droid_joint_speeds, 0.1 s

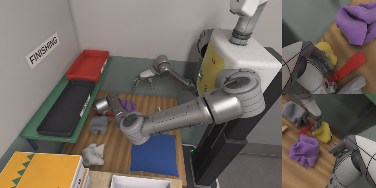R joints -10 9 -15 142 -2 -94 14, 415 -258 158, 0 0 -100, 100 0 0, 104, tips 9 -10 133, 25 112 135, 7 113 135, -11 113 131. L joints 59 14 -79 64 78 -31 -41, 673 -107 30, 25 -5 -97, 1 100 -5, 31, tips 15 -27 134, 25 -74 135, 6 -75 135, -11 -75 131. Torso joints 827. Base. Camera 395 632 885, 3 -75 -66, -100 -8 4

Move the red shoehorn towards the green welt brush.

[0.00, 0.00, 0.00, 0.00, 0.00, 0.00, 0.00, 0.00, 0.000, 0.000, 0.000, 0.000, 0.000, 0.000, 0.000, 0.000, 0.000, 0.000, 0.000, 0.000, 0.00, -0.13, 0.15, -0.34, 0.40, -0.15, -0.45, 0.70, 0.000, 0.000, 0.000, 0.000, 0.000, 0.000, 0.000, 0.000, 0.000, 0.000, 0.000, 0.000, 0.000, 0.000, 0.000, 0.00]
